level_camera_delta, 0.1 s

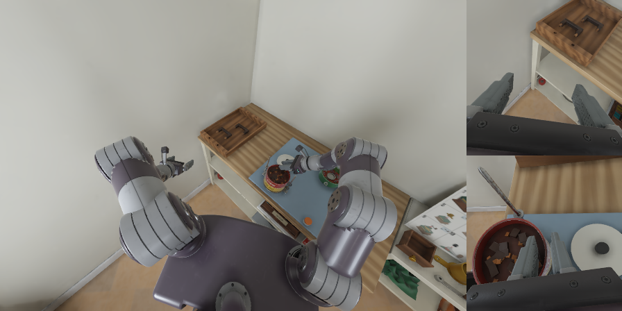R 276 729 461, -59 72 38, 56 3 83, 24. L -263 666 449, 17 62 76, 97 1 -23, 94. Base. Camera 1653, 0 81 59, 100 0 0

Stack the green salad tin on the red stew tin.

R510474497500503500508 L500500500500500500500 B500500500
